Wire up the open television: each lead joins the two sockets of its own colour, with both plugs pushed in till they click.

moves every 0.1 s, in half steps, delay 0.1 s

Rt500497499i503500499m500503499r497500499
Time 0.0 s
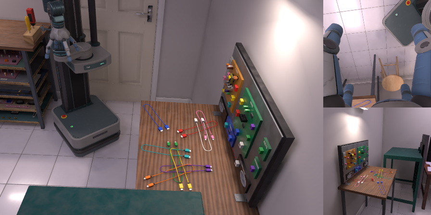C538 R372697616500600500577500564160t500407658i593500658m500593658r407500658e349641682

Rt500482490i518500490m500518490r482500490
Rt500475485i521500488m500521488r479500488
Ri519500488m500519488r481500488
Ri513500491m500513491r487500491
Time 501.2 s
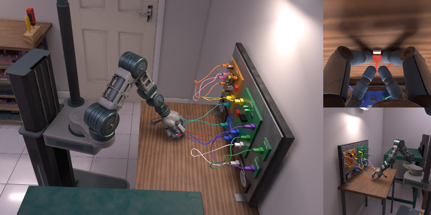C538 R552757524561579495561456566023t500476657i524500657m500517654r483500655e484645506

Ri497500499
Rm500503501r497500501
Rt500501500i497500499
Rm500502501r498500501
hold
Rt500504499i493500498m500497499r503500499
Rt500508497i487500495m500491496r509500496
Rt500511495i483500492m500487493r514500493
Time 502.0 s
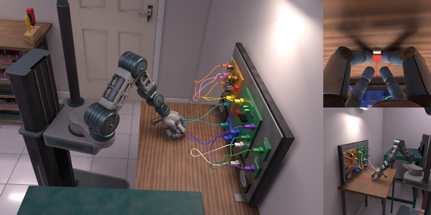C538 R551757524561579495561456566025t500476657i524500657m500520656r480500656e483645506

Rt500510496i484500493m500490495r510500495
Rt500508496i486500494m500496498r504500498
R501502499t500507497i488500495m500500501r499500501
R497498497500498500500i489500495m500501501
R490490496500498503500r499500501
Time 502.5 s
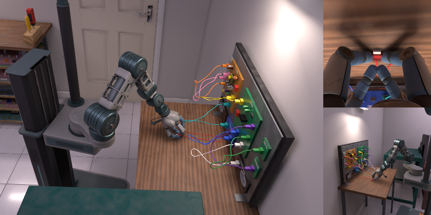C538 R551757524561579495561456566016t500476657i523500657m500511652r489500652e484645506

R482484493500496506500
R476486490500494506500t500507498i489500496m500501501
R470490484500490508500t500506498r499500501
R466494480500488511500i490500496
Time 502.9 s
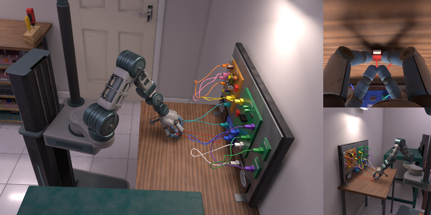C538 R548755523559581497560458568018t500476657i523500657m500513653r487500653e481642503

R462494476500488511500t500505498i491500497m500502501r498500501
R459496470500486511500t500504498i493500497m500504501r496500501
R458498469500484514500t500503499i495500498m500505502r495500502
R458498466500484514500i495500498m500505502r495500502
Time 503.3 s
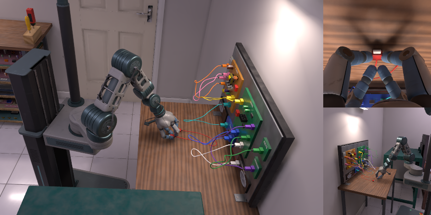C538 R540754518553585502557463573020t500476657i524500658m500515654r485500654e477637495

R458500466499486513500t500504498i493500497m500501500r499500500
R456500465499486513500t500506498i491500496m500498499r502500499e473490456
R458502469497486514500e475492460
R459504470499486513500t500508497i489500495m500495498r505500498e475496463
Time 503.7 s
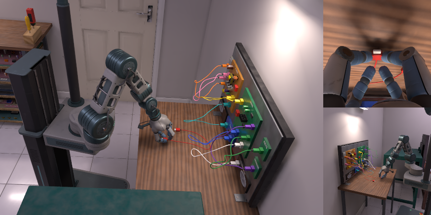C538 R531754511544589507551468580023t500475657i524500658m500518655r482500655e472633486

R465506476497488511500i488500495m500495498r505500498e473498470
R468506479499490510500i489500496m500497499r503500499
R472508486500492508500t500506498i491500496m500501500r499500500
R479512490499492507500t500505498i492500497m500503501r497500501
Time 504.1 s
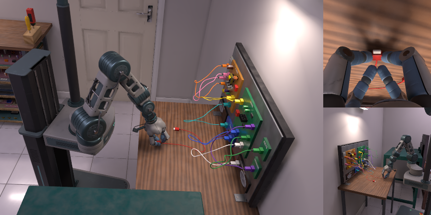C538 R523755506537592509547473584019t500476657i523500657m500513653r487500653e467633479

R487510493t500504499i493500498m500504502r496500502
R493506496i494500498m500504502r496500502
hold
Rt500504499
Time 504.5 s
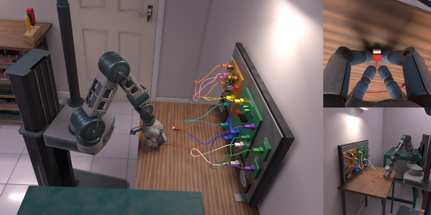C538 R519757504533594510544476586022t500475658i524500658m500516655r484500655e467633479

Rt500503499i495500498m500502501r498500501
Ri496500498m500503501r497500501
Rt500502499
Ri497500499
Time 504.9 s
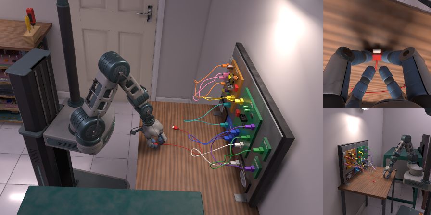C538 R519757504533594510544476586025t500475658i524500658m500519656r481500656e468633479

Rr498500501
Rt500503499i495500498r500500499
Rt500504498i493500497m500498499r502500499
Rm500497499r503500499
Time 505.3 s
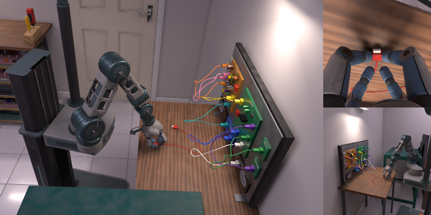C538 R519757504533594510544476586026t500475658i525500658m500520656r479500657e468633479

Rt500505498i492500497m500496499r504500499
Rt500507497i489500495m500494497r506500497
Rt500504499i494500498m500498499r502500499
R500502500t500501500i499500500m500502501r498500501
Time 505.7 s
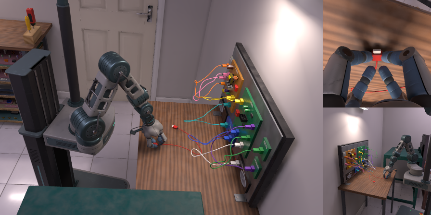C538 R519757504533594510544476586023t500475657i524500658m500517655r483500655e468633479

Rt500498500i503500500m500506502r494500502
Rt500496500i504500500m500508502r492500502
Rt500492499i508500499m500512501r488500501
Rt500492500i508500499m500511501r489500501
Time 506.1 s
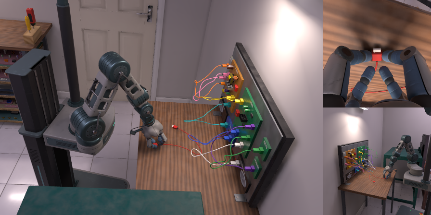C538 R519757504533594510544476586028t500473657i527500658m500520656r480500656e468633479

Rt500496500i505500500
Rm500505501r495500501
Rt500501500i499500500
Ri499500500
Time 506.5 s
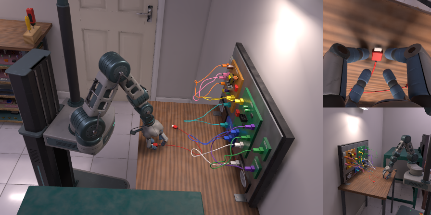C538 R519757504533594510544476586045t500467657i533500658m500531657r469500657e468633479

R503488500
R507466504500502500500m500501500
R516456518499510499500
R527468541500524497500
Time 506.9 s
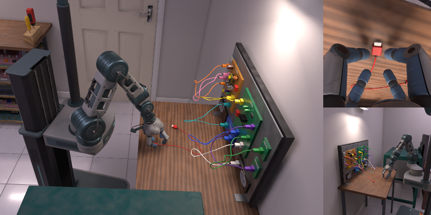C538 R520753504533594509545476586046t500467657i532500657m500532657r468500657e466632477

R537482562499534496500e513512544
R539490568499538496500r499500500
R539492568499538493500
R539496568499538493500
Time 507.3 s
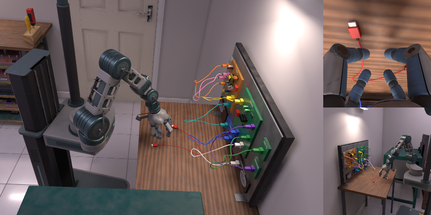C538 R528749517537593500564475572046t500467657i532500657m500532657r468500657e468633485

R541500569500538494500
R542500568500538494500
R542502565499538493500
R539506565499536493500
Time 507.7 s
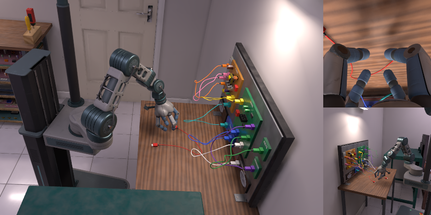C538 R535748529539592490579473555046t500467657i532500657m500532657r468500657e475639499

R537506559500532494500
R530504547500526494500
R520502531499518496500
hold
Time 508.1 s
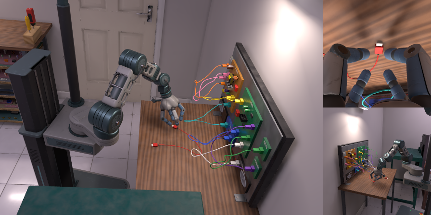C538 R543749542538590480589470533046t500467657i532500657m500532657r468500657e483646513

R503500503501502499500
hold
hold
R507510493500500500500
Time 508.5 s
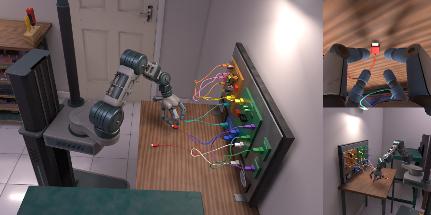C538 R544749543539590479590469531046t500467657i532500657m500532657r468500657e484647515

R514520486500502500500
R516526484
R510524490500502500500
R506520494
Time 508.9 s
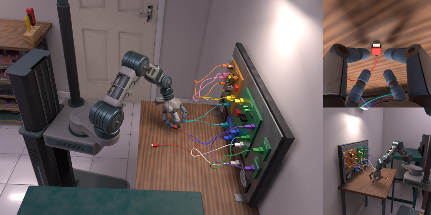C538 R546754540538590478590469530046t500467657i532500657m500532657r468500657e486649516

R506516497
R501510499
hold
hold
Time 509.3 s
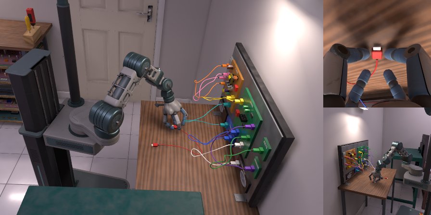C538 R547757540538590478590469530046t500467657i532500657m500532657r468500657e487650517

R500500500
hold
Rt500504500i495500500m500495500r504500500
R500502500
R500504500t500505500i495500500r504500500
R500504500t500505500i495500500m500495500r505500500
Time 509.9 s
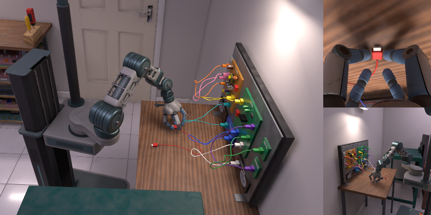C538 R547757540538590478590469530039t500471657i529500657m500529657r470500657e487651517

R500504500t500504500i496500500m500496500
R500504500t500504500r504500500
R500504500t500512494i481500491m500481491r519500491
R501506499t500523486i464500477m500466477r534500478
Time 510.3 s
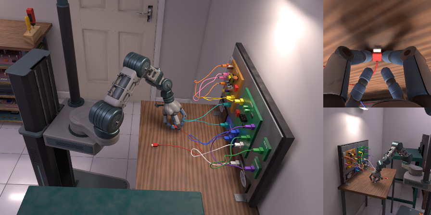C538 R547757540538590478590469530031t500474657i525500658m500525657r474500657e487651517

Rt500524485i462500474m500466476r534500476
Rt500517491i471500483m500486491r514500491
Rt500514493i475500485m500492495r508500495
Rt500512494i478500488m500495497r505500497
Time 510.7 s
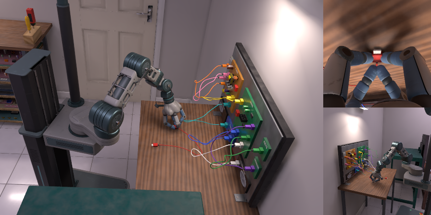C538 R547758540538590478590469530012t500477655i522500656m500509649r491500649e487651517

R496498499500502500500t500515493i475500486m500491495r509500495
R490490496500504500500t500514494i476500487m500492496r508500496
R483484494500510500500t500513494i478500488m500494496r506500496
R473486490500514500500t500508497i486500493m500501500r499500500e483498494
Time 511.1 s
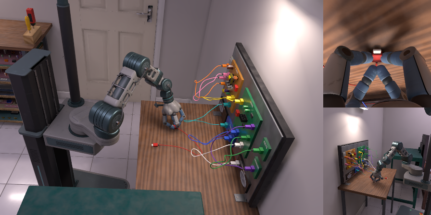C538 R546757539538590478591469528014t500477655i522500656m500509650r490500650e487650517

R467494487500518503500i487500494m500501501r499500501
R462496482500520503500
R459498479501522501500t500508497m500499500
R458498474501524501500
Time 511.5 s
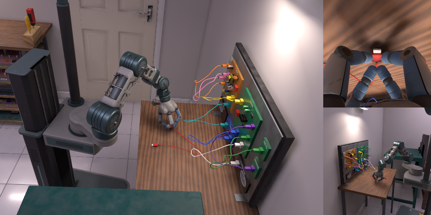C538 R539755536533590473594470515017t500476656i523500656m500512651r488500651e483649515

R458498472501524501500
R460502474501522501500i487500494m500500499r500500499
R465504476500520503500t500507497
R468504476500518503500i488500494m500501500r499500500
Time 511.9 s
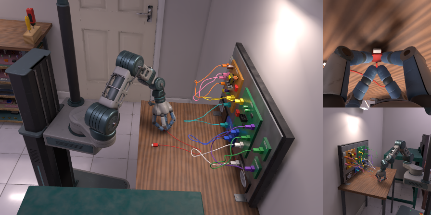C538 R530755530528591469595470499017t500476656i523500656m500512651r487500651e480647512

R475506480501516501500i487500494
R482510484500512500500t500508497i486500494m500498500r502500500
R489510491500508500500t500509496i485500493m500498499r502500499
R496506496
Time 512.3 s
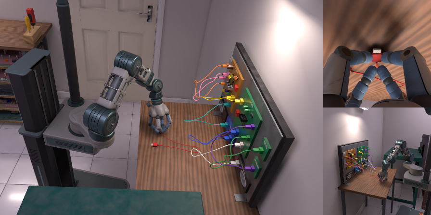C538 R525757526524591467595471489017t500476656i523500656m500512651r487500651e478647511

R499502499t500508497i486500493
Rm500499500
hold
Rt500506498i490500496
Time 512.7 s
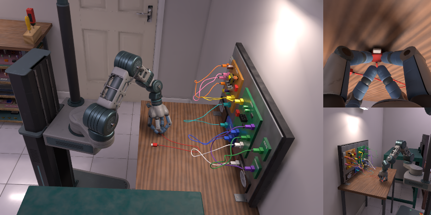C538 R524758526524591467595471488017t500476656i523500656m500511651r488500651e478647511

R500500500t500502499i497500499m500500499r501500500
R500502500t500499500i501500500m500501500r499500500
Rt500497500i503500500m500503500r497500500
R500498500t500495500i505500500m500505501r495500501
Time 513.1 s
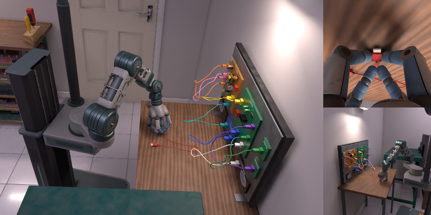C538 R524758526524591467595471488018t500475656i524500657m500512651r487500651e478647511

R499476501501494501500t500496500i504500500
R497454506501484504500m500503500r497500500
R493454507503468506500i503500500m500509503r491500503
R490466513506452508500t500499501m500512504r489500504
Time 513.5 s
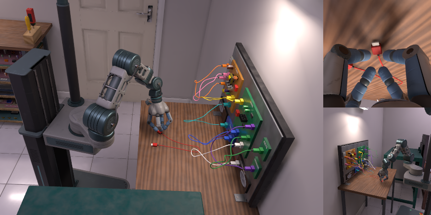C538 R524753527524592469596472493027t500470656i529500657m500516652r483500652e476644508

R489478514506444511500t500498501i503500501m500512505r488500505
R489484514506444511500m500509504r491500504
R490488516506444511500m500506502
R491488514506444508500r497500501
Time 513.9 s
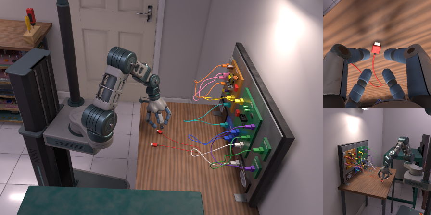C538 R522747530527595484592479533042t500468657i532500657m500529657r470500657e472637501

R491488511506442508500r498500500e487490465
R491490511503442508500
R491490511501442507500r499500500
R493492510501442504500
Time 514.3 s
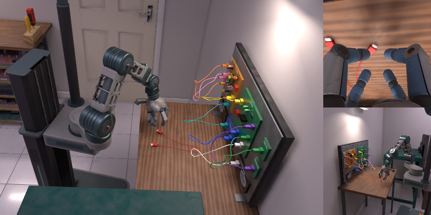C538 R520745533525597498572483568044t500468657i532500657m500532657r468500657e470635494

R494492508501442504500
R496494504500442503500
R497494506501442501500
R497496503503442500500
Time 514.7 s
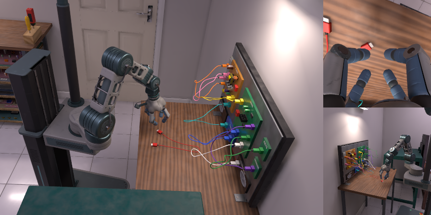C538 R519743535522597508537484591044t500468657i532500657m500532657r468500657e469632489

R497496500503442500500
R497496500503442497500
R500496500506442497500
R500498497506442497500
